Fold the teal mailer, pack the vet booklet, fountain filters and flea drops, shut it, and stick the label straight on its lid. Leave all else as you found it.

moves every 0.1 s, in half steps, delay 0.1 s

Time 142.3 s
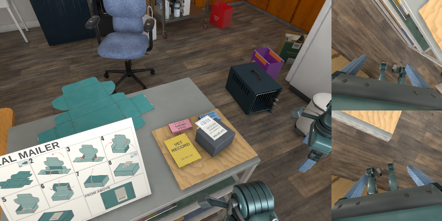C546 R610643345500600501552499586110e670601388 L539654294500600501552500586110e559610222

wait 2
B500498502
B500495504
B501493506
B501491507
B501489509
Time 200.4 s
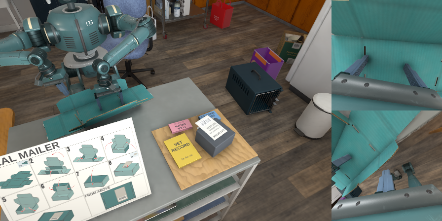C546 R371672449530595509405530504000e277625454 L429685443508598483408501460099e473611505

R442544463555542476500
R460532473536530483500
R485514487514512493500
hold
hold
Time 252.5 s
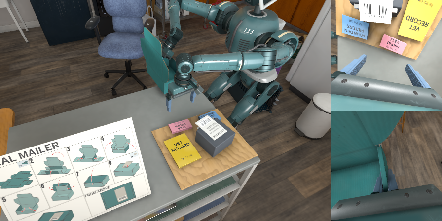C546 R481673518442577472456500590009e515612606 L513658418500600500412500452110e587604424

B501508489
B500505492
B500503496
hold
B502504500
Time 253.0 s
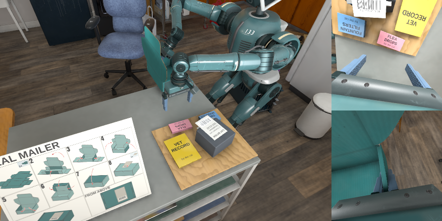C546 R482673519442577474459500591009e518612606 L511658418500600500411500455110e586604422

B504511500
B505518500
B507523500
B509527500
B510530499
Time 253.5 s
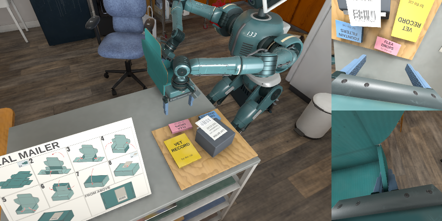C546 R483673510442577474459500591009e519612596 L512658410500600500411500455110e587604412

B510532499
B511534500
B511534500
B510533500
B510530499
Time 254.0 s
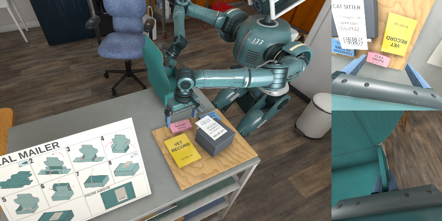C546 R485673491442577474459500591009e521612577 L514658390500600500411500455110e589604393

R500498500 B509527499
B507523500
B505517500
B504511500
B502505500
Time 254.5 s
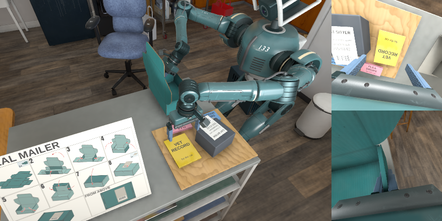C546 R487673477442577474459500591009e523612565 L515658377500600500411500455110e590604381

hold
hold
R502510490 L501528493
R504522480500502500500 L501558484500502500500
R503524483 L501570479
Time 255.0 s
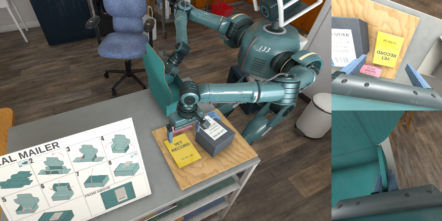C546 R487674476442577474459500591009e522613562 L515662376500600500411500455110e590607379

R501518493 L500560482498502501500
R502516499 L502536490
R500514500
L500500500
R500504500
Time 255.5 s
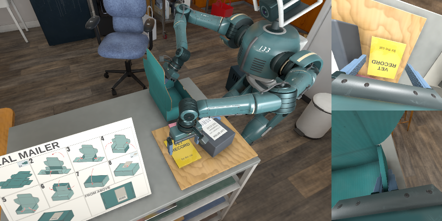C546 R487679474442577474460500591009e521615560 L516673373500600500410500456110e590611378

hold
hold
R500500500500500500500
hold
hold
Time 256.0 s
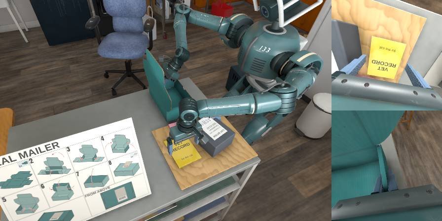C546 R487679474442578474459500591009e521615560 L515673373500600500410500456110e590611378

hold
R500500500500500500515 L503516501
R500498500500500500521 L504532503
R505496502501500502500 L504536503
R513484505 L503532501
R525452510 L501526502
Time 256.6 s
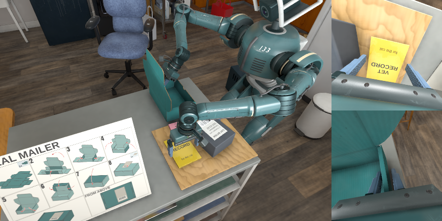C546 R488677475442577475459500591030e521614561 L516680373500600500410499456110e590614377

R535422517498500501500 L501522502500500500490
R540410518 L500514500
R535414517498504496500
R507438519495522480500
R476462523489542463500 L500504500500500500493
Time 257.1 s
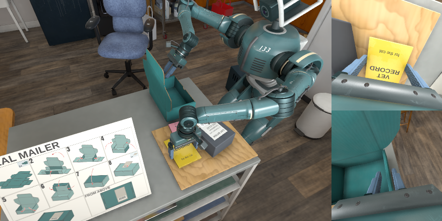C546 R496656480444580476466504594030e526606568 L516682373500600500410499456105e590615377

R455478522483554451500e502490495 L500506500500500500504
R448484521482560444500
R448484521482562444500
R448486521480562445500
R449484518480560445500
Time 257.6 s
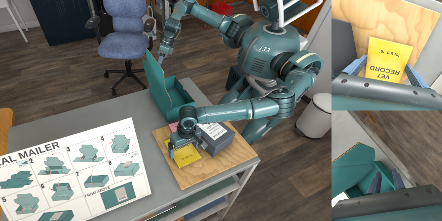C546 R485651485476595483522523595030e525606564 L516682373500600500410500456105e590615377

R448482516480562445500
R445482515483562446500
R445482515483560446500
R449482514482558449500
R451482513483554455500
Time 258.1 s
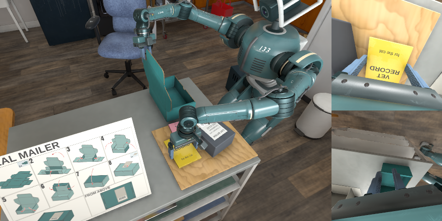C546 R469645490516592465582507556030e520610552 L516682373500600500410500456105e590615377

R464486508489538468500
R483494502496516487500
R496500500499504498500
hold
hold
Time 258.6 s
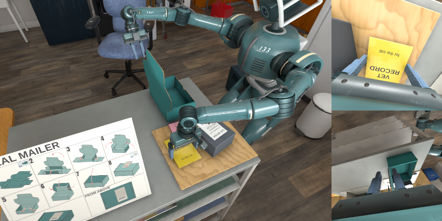C546 R465643491523587456591496541030e519611546 L516682373500600500410500456105e590615377

hold
hold
R496500500
hold
hold
L500496500
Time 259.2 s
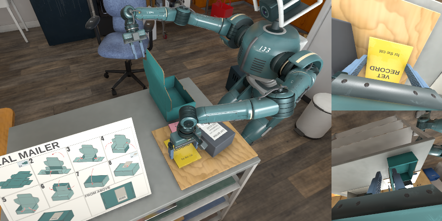C546 R464643491523587456591497541030e519611545 L516682373500600500410500456105e590615377

L500452500
L500404500
L507388510
L517406525
L535442554e531452491
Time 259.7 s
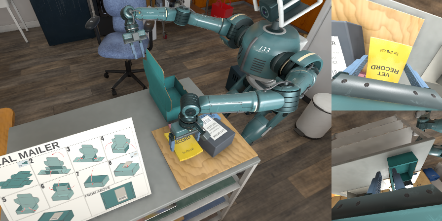C546 R464643491523587456591497541030e519611545 L517663375499600499410499456102e593605377

L549476583502502499500
L542492600
L524498609
L500500615
L482500618502502499500e456484546
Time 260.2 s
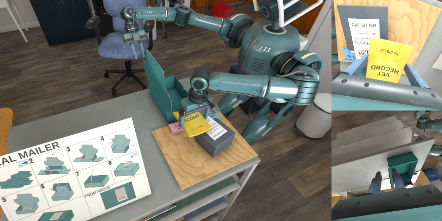C546 R464643491523587456591497541030e519611545 L526658400500600499410499457099e597598378

L474504611
L483502566
hold
hold
hold
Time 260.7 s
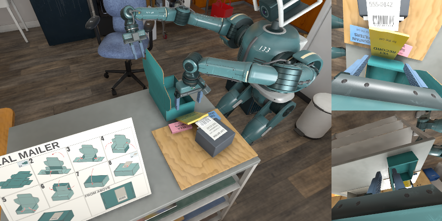C546 R464643491523587456591497541030e519611545 L522658418500600500409500458099e590596385

hold
L502508499486500494511
L505516497473500486500
L504520500468500484500
L506520499468500484500
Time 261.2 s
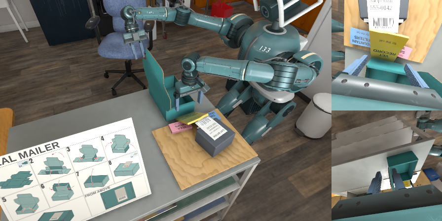C546 R464643491523587456591497541030e519611545 L523661418507599487409500458110e584595392

L505518497470502484500
L505518497470502484500
L504518500468502484500
L504518500468500484500
L506518499470500484500
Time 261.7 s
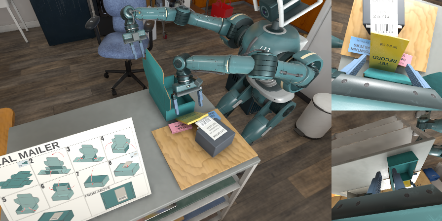C546 R464643491523587456591497541030e519611545 L525666417522587456409502458110e575598407

L504514500471502485500
L503508501482502491500
L500502500494500496500
hold
hold
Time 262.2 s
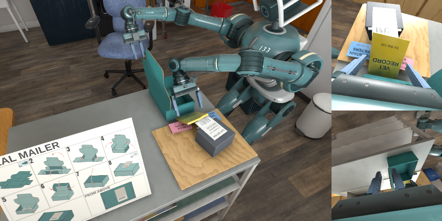C546 R464643491523587456591497541030e519611545 L525668417528578444409503458110e572601414

L505514491499496494500
L508526480497494490500
L508528480498496492500
L508520485
L507518488
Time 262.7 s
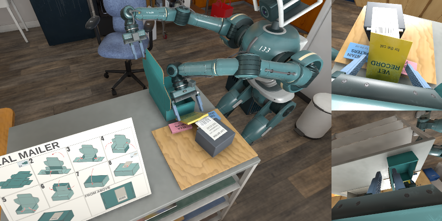C546 R464643491523587456591497541030e519611545 L527673414534575444411507455110e570605412

L506516488
L504510494
hold
hold
L500498500500500500485
hold
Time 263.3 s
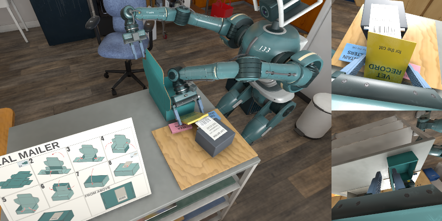C546 R464643491523587456591497541030e519611545 L528675412534575444411507455109e571606411

L500500500
hold
hold
hold
hold
hold
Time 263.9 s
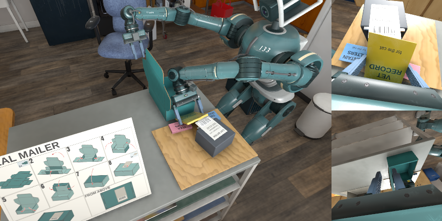C546 R464643491523587456591497541030e519611545 L528675412534575444411507455104e571606411

L503476492503500501500
L506450484506500504500e522458481
L508432480513500509500
L505426482522500514500
L495434498528500517500
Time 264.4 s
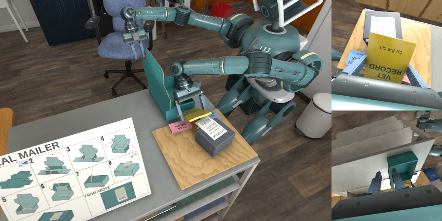C546 R464643491523587456591497541030e519611545 L529662408529583452410506456104e578595403

L484448521531502518500
L467472556536502520500
L452494583537500522500
L447506592530500516500
L450510593522502514500
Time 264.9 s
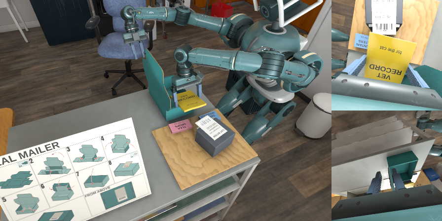C546 R464643491523587456591497541030e519611545 L519655425512597481409503459104e579595401

L451514592520502513500e469518546
L451514592519500511500
L450514593519500511500
L453514587517500512500
L472508552511500508500
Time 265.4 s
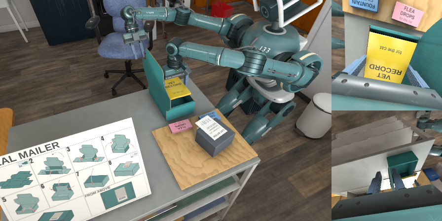C546 R464643491523587456591497541030e519611545 L506659450501600498409501460104e571601415

L492502515
hold
hold
L496540497
L493580495
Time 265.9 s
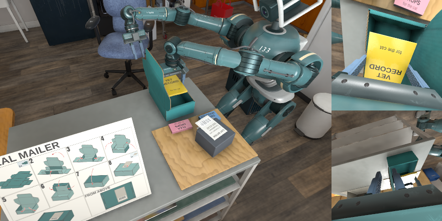C546 R464643491523587456591497541030e519611545 L504666452500600500409500460104e570604415

L494596496
L497590499
L503568501
L502544499
L500520500
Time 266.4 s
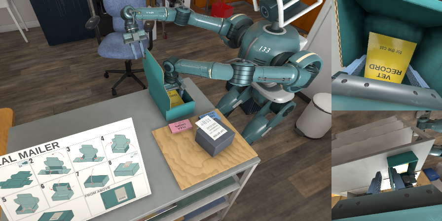C546 R464643491523587456591497541030e519611545 L504684451500600500408500460104e568614414

L500506500500500500510
L500500500
hold
hold
L500452500
L502404499e512444503
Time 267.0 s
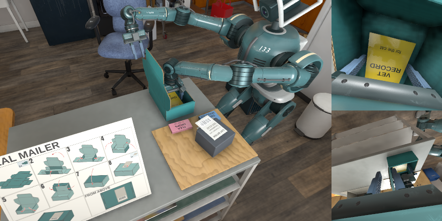C546 R464643491523587456591497541030e519611545 L504684451500600500408500460110e568613415

L511390495
L523406487
L551436467
L580466446500498500500
L599482430
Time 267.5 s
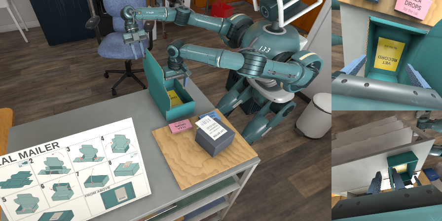C546 R464643491523587456591497541030e519611545 L512660446500600500409500460110e577597403

L606490426
L608498425501498497500e587476409
L606504424501496497500
L594512432
L578528445499498498500
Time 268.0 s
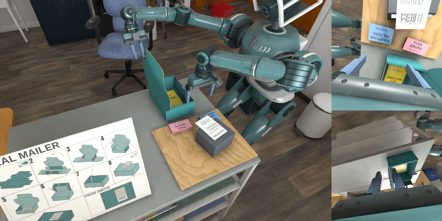C546 R464643491523587456591497541030e519611545 L543659424499600501410499457110e602592378

L549556468
L520574486
L505552497
L502518499
hold
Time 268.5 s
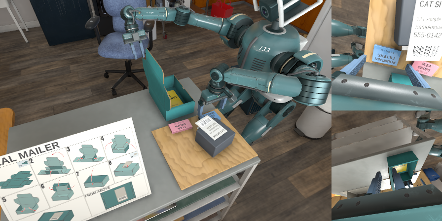C546 R464643491523587456591497541030e519611545 L550671420500600500410500457110e605597373

hold
L499520503e493500503
L500538504
L502540504
L501534502
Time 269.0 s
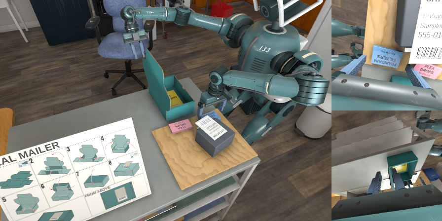C546 R464643491523587456591497541030e519611545 L550676420500600500410500457110e603599373

L500530500
L500528500
L500516500
hold
hold
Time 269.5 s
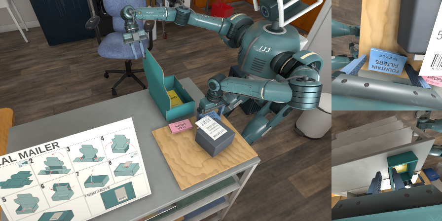C546 R464643491523587456591497541030e519611545 L550683420500600500410500457110e601601373

L500500500500502500474
hold
hold
hold
hold
hold
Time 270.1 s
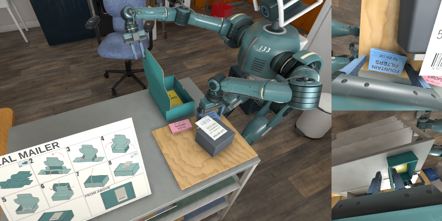C546 R464643491523587456591497541030e519611545 L550683420500600500409500458107e601601373

hold
hold
hold
hold
L500500500500500500492
hold
hold
L500500500500500500504
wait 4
L500448518
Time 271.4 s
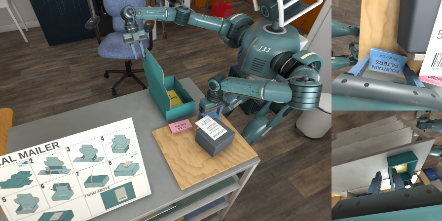C546 R464643491523587456591497541030e519611545 L550683420500600500409500458089e601601373

L499396534e510450520
L490386534e506446526
L475406530e491460531
L441444544e455478549
L411480563e420496570
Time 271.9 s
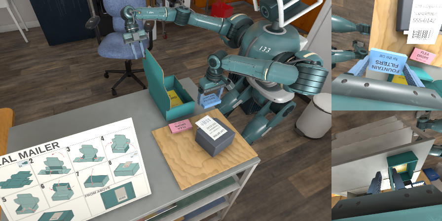C546 R464643491523587456591497541030e519611545 L543658430500600500409500458089e598590381

L398498574500502500500e410510584
L394502576
L394506576501502502500
L396508575
L407508565499502503500
